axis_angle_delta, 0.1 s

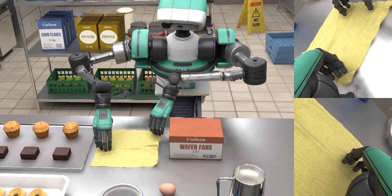R 519 -303 14, -2 -1 -100, 99 15 -2, 82, tips 15 2 125, 21 95 124, 5 102 122, -13 92 122, -28 93 108. L 429 -102 20, -3 0 -100, -84 55 2, 38, tips 15 -20 124, 21 -73 125, 4 -73 125, -12 -74 122, -28 -76 109. Camera 1702 -12 872, -87 -9 -48, -8 100 -4

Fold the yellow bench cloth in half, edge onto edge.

right position: -0.1 0.0 -0.1; rotation: 0.26 0.96 0.05 0.4; gripper: 6.9; thumb: 0.1 0.7 0.0; index: 0.0 -1.0 0.1; middle: -0.1 -0.9 0.3; ring: 0.0 -0.5 0.0; little: 0.1 -0.3 0.1
left position: -0.3 0.1 0.0; rotation: 0.79 0.52 -0.31 0.1; gripper: 3.8; thumb: 0.0 0.0 0.0; index: 0.0 0.0 0.0; middle: 0.0 0.0 0.0; ring: 0.0 0.0 0.0; little: 0.0 0.0 0.0
